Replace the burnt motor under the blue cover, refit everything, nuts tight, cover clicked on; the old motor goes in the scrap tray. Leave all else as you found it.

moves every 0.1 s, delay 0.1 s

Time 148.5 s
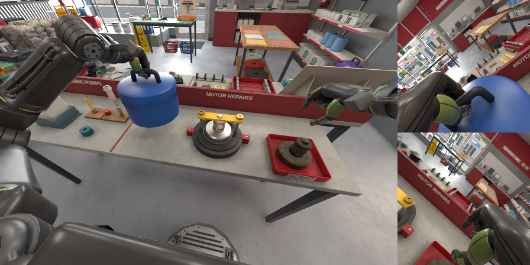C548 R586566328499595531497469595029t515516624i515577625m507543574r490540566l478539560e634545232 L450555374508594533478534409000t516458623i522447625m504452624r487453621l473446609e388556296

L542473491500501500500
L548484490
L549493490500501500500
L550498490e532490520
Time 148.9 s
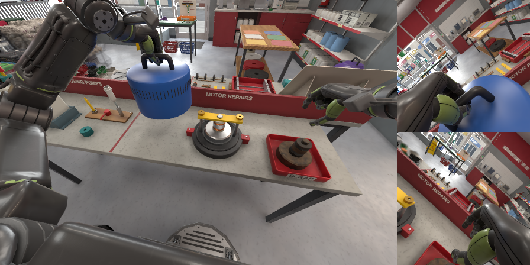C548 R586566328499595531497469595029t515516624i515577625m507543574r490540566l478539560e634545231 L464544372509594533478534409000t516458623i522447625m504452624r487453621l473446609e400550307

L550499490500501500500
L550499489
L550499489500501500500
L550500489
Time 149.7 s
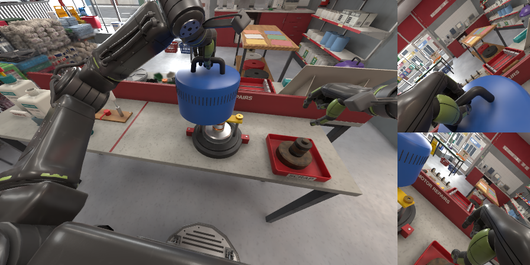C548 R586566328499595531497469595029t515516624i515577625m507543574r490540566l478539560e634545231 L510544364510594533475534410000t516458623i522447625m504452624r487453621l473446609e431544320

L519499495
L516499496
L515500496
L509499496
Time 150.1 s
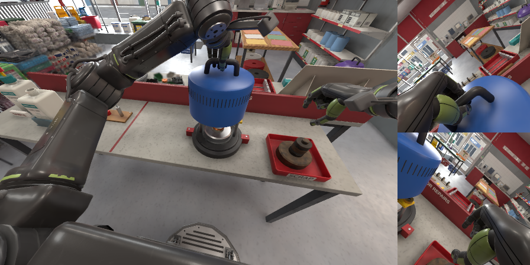C548 R586566328499595531497469595029t515516624i515577625m507543574r490540566l478539560e634544231 L519544363509594533474534410000t516458623i522447625m504452624r487453621l473446609e440542322

L503498498
hold
hold
hold
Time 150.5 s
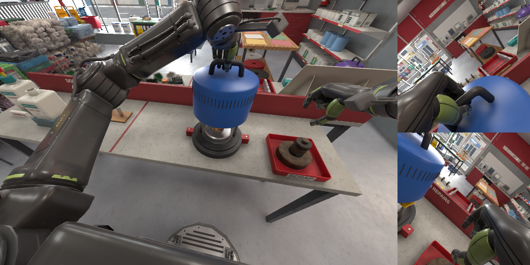C548 R586566328499595531497469595029t515516624i515577625m507543574r490540566l478539560e634544231 L523545362509594533474534410000t516458623i522447625m504452624r487453621l473446609e443542322

hold
L498498498
L497499498
L497499499
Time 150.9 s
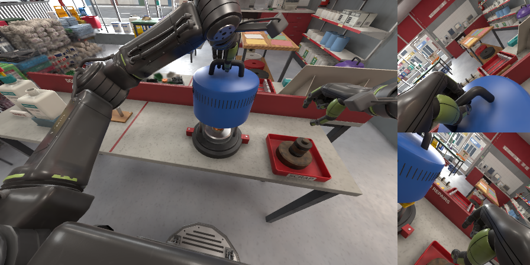C548 R586566328499595531497469595029t515516624i515577625m507543574r490540566l478539560e634544231 L523545362509594533474534410000t516458623i522447625m504452624r487453621l473446609e443542322

Lt500490497l501502499
hold
hold
L499508501
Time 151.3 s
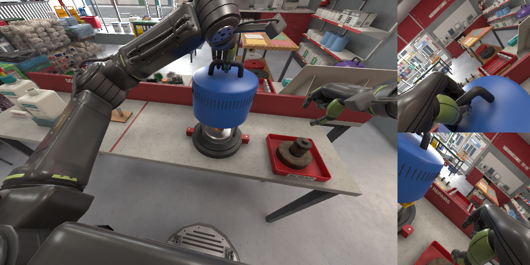C548 R586566328499595531497469595029t515516624i515577625m507543574r490540566l478539560e634544231 L522545362509594533474534410000t516459624i522447625m504452624r487453621l473446609e442542322

L499520503
L498533503
L499540501e492521501
L499545500
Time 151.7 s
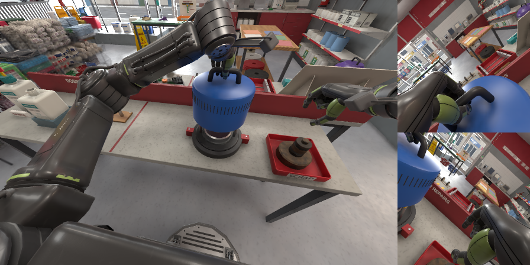C548 R586566328499595531497469595029t515516624i515577625m507543574r490540566l478539560e634544231 L522554363509594533474534410000t516459624i522447625m504452624r487453621l473447609e441548322

L499544499
L499537498
L498528498
L498521498
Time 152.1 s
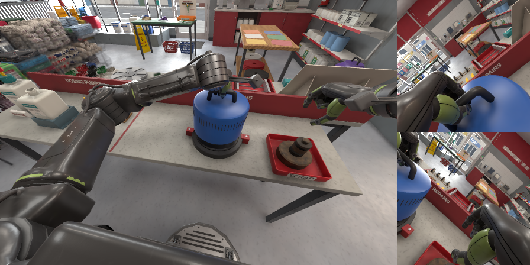C548 R586566328499595531497469595029t515516624i515577625m507543574r490540566l478539560e634544231 L523573364509594533474534410000t516459624i522447625m504452624r487453621l473447609e438558322

L499516499
L499513499
L499511499
L499507498
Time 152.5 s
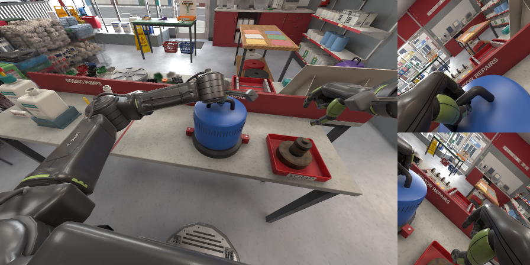C548 R586566328499595531497469595029t515516624i515577625m507543574r490540566l478539560e634544231 L522580364509594533474534410000t516459624i522447625m504452624r487453621l473446609e437563322

L498505499499500500500
Lm500502499l499501499
Lt501490496i499508497l499499500
L499500500
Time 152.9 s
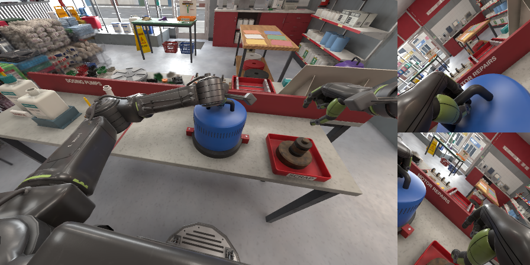C548 R586566328499595531497469595029t515516624i515577625m507543574r490540566l478539560e634544232 L522583364510594533474534410000t516458623i521448625m504452624r487453621l474448608e436564322

L499502499e500499500
L499505499e499499500
L499507500t501488495i499507497
L499510500
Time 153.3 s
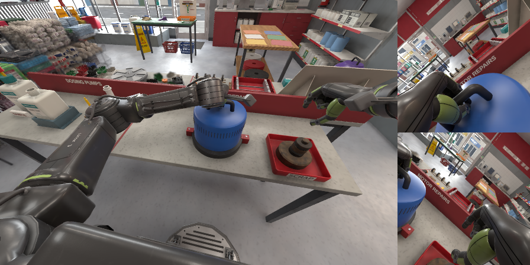C548 R586566328499595531497469595029t515516624i515577625m507543574r490540566l478539560e634544232 L523584364510594533474534410000t516457623i521448625m504452624r487453621l473447609e436564322

L499512501t501489496
L498515502
L498516503
L498519503
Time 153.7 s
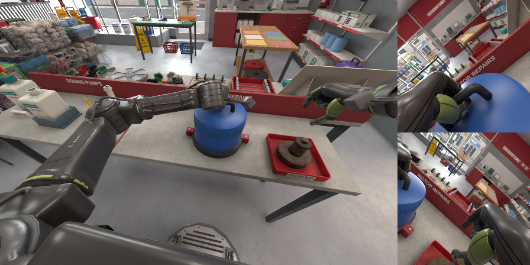C548 R586566329499595531497469595029t515516624i515577625m507543574r490540566l478539560e634545233 L523585364511594534474535410000t516453622i522446626m504452623r487453621l473447609e436565322

L498519504
L498519505
hold
hold
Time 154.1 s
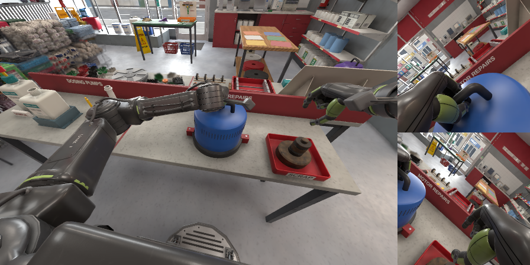C548 R586566329499595531497469595029t515516624i515577625m507543574r490540566l478539560e634545233 L523586364511593535474536410000t516453621i522446626m504452623r487453621l473447609e436566323

L498511505
L498504505
L498497505
L498491504
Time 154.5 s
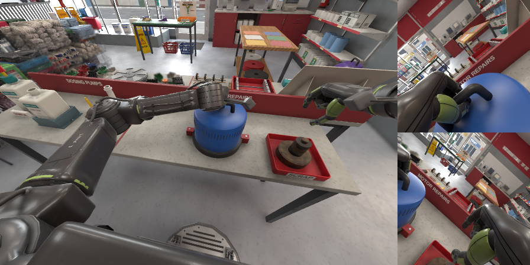C548 R586566329499595531497469595029t515516624i515577625m507543574r490540566l478539560e634545233 L523586364510594534474535410000t516452621i522445626m504453623r487453621l473447609e436565323

L498490504
L498492503
hold
hold
L499499499500500500500
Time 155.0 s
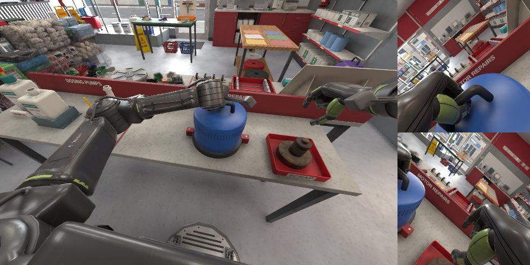C548 R586566328499595531497469595029t515516624i515577625m507543574r490540566l478539560e634544232 L523585363509594533474534410000t516456623i521447625m504454623r487453621l473447609e436565322

hold
hold
Lt501492496i499508497
L499499499500500500500
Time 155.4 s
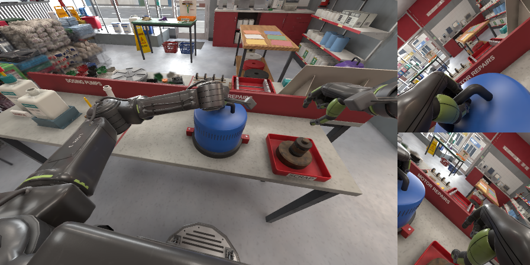C548 R586566328499595531497469595029t515516624i515577625m507543574r490540566l478539560e634544232 L523585363510594533474535410000t516454622i522447625m504453623r487453621l473447609e436565322

hold
Li499507497
Lt500493496
hold
Lt500497498i500504499m500497501r500498501l499497501
Lt499510501i501492501m499487503r499489502l498490502
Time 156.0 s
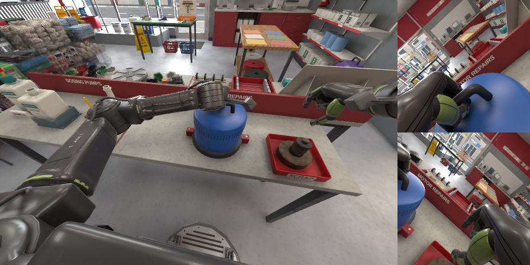C548 R586566328499595531497469595029t515516624i515577625m507543574r490540566l478539560e634544232 L523585363509594533474535410000t515455621i521447625m504454623r487453621l473446609e436565321

Lt499524503i502480502m499480503r499479501l499481501
Lt499528503i500478501m499479502r499475501l500481500
Lt499527503i499484500m501482500r501484499l501488499
Lt500525502r501491499l501493499
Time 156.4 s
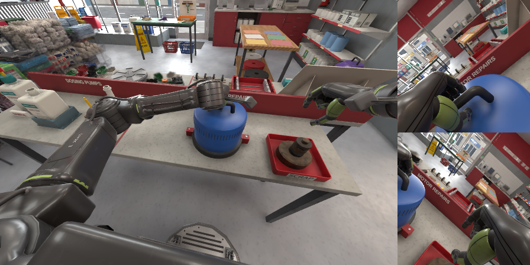C548 R586566328499595531497469595029t515516624i515577625m507543574r490540566l478539560e634544232 L523584363510594534474535410024t515468622i522427627m503432626r486429623l471427610e436565321

Lt500524502i499498499
Lt500523502
Lt500523502i500501500
Lt500523502i500501500
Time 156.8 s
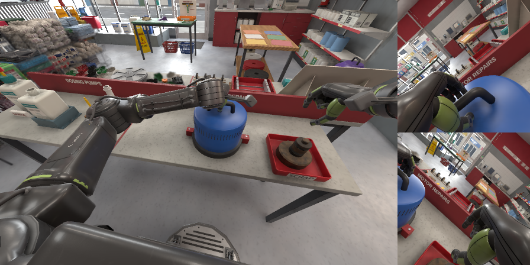C548 R586566328499595531497469595029t515516624i515577625m507543574r490540566l478539560e634544232 L523583363510593534474536410037t515476622i521423626m504424626r487424622l472422609e436565322

L498501499
L497491500499499501500
L497483499
L498479496500500500500t500503500
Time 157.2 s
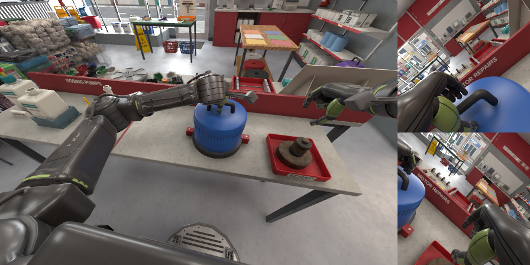C548 R586566328499595531497469595029t515516624i515577625m507543574r490540566l478539560e634544232 L523580363509594533474534410055t515495625i521424626m504424626r487424622l472422609e437563322

L497476492t500489500
L497474488t500486500
L492469484t500488500e498481501
L484465478
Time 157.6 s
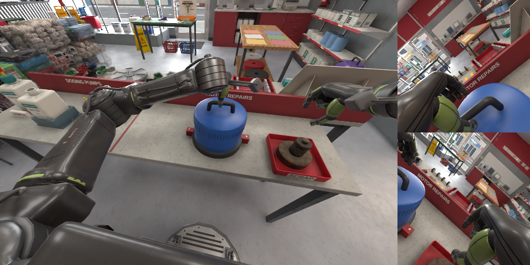C548 R586566328499595531497469595029t515516624i515577625m507543574r490540566l478539560e634544232 L522570359509594533474534410046t515486625i521424626m504424626r487424622l472422609e438558322

L471467477499501500500
L458477480499503500500
L449486484499503500500
L447490486499503501500e451498484
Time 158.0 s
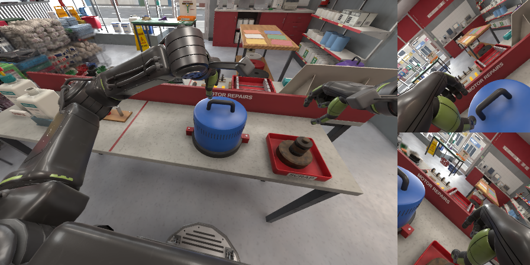C548 R586565328499595531497469595029t515516624i515577625m507543574r490540566l478539560e633544232 L508557351510594532472534410042t516482625i521424626m504424626r487424622l472422609e428551321

L447491486499503501500
L447490486499503501500
L449491486498503501500
L449490486498503500500
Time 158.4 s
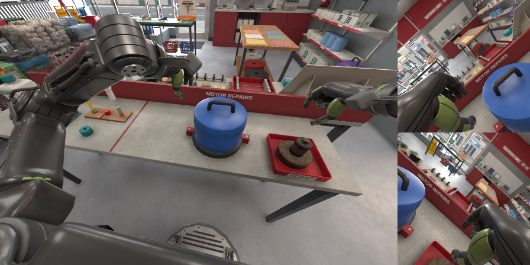C548 R586566328499595531497469595029t515516624i515577625m507543574r490540566l478539560e634544232 L486554344511595531468533411042t516482625i521424626m504424626r487424622l472422609e407552312

L456491488499503500500
L466493491
L480496494499501501500
L492498497
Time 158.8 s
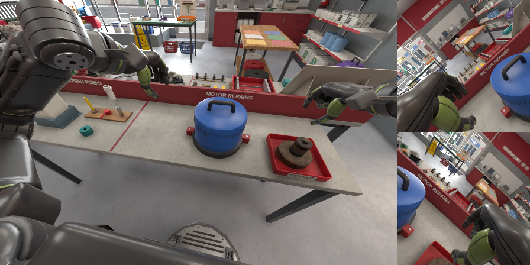C548 R586565328499595531497469595029t515516624i515577625m507543574r490540566l478539560e634544232 L471551340512595529465532412042t515482625i521424626m504424626r487424622l472422609e391553299

L499499499500500500500
hold
hold
hold
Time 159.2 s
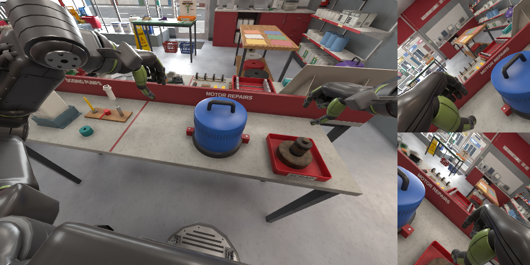C548 R586566328499595531497469595029t515516624i515577625m507543574r490540566l478539560e634544232 L469551339512595529464531412042t515482625i521424626m504424626r487424622l472422609e389553297

hold
hold
hold
hold
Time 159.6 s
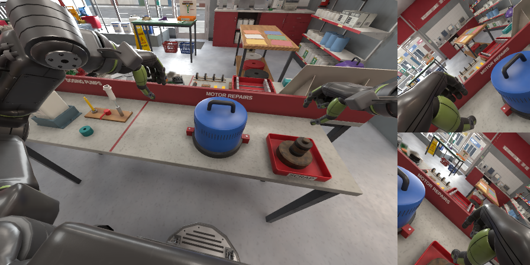C548 R586566328499595531497469595029t515516624i515577625m507543574r490540566l478539560e634544232 L469551339512595529464531412042t515482625i521424626m504424626r487424622l472422609e389553297

hold
hold
hold
hold
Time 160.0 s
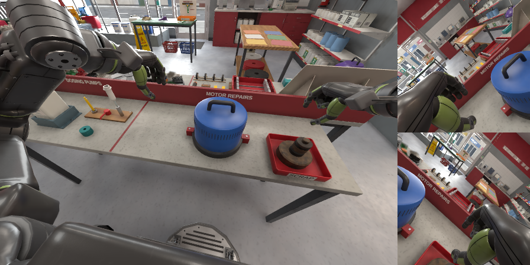C548 R586566328499595531497469595029t515516624i515577625m507543574r490540566l478539560e634544232 L469551339512595529464531412042t515482625i521424626m504424626r487424622l472422609e389553297

done
